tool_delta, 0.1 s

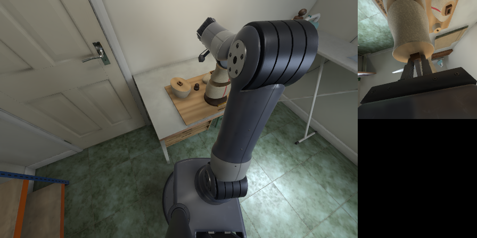R 252 374 583, 64 70 31, -44 0 90, 21. Base. Camera 664, 0 85 53, 100 0 0

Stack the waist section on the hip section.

R513500514500500500479 B500500500
